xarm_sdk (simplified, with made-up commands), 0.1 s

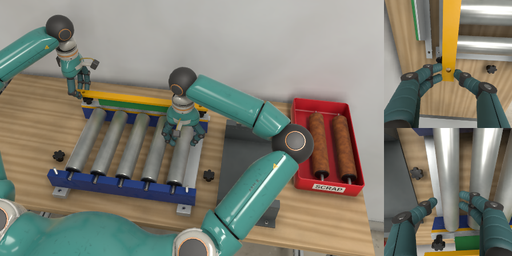R 449 -138 116, 3 1 -100, 1 100 2, 41, tips 0 -29 145, 12 29 147, -12 29 147. L 570 216 154, 4 0 -100, -100 0 -4, 18, tips 0 18 145, 12 -17 146, -12 -17 146. Base. Camera -211 -262 920, 66 10 -74, 15 -99 1
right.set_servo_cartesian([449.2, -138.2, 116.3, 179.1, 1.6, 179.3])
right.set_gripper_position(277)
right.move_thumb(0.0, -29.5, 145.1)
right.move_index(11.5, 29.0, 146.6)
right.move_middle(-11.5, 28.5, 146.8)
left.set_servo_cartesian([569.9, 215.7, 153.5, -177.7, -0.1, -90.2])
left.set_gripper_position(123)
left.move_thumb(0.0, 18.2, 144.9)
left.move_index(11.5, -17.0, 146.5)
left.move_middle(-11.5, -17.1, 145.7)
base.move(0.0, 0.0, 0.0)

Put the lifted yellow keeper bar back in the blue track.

right.set_servo_cartesian([455.6, -143.7, 132.3, 178.6, 1.5, 166.8])
right.set_gripper_position(222)
right.move_thumb(0.0, -22.5, 144.1)
right.move_index(11.5, 23.0, 145.6)
right.move_middle(-11.5, 22.5, 145.8)
left.set_servo_cartesian([569.9, 215.8, 153.9, -177.7, -0.1, -90.2])
left.set_gripper_position(22)
left.move_thumb(0.0, -0.8, 136.9)
left.move_index(11.5, -0.1, 139.5)
left.move_middle(-11.5, -2.7, 139.8)
base.move(-0.2, -0.1, 0.0)
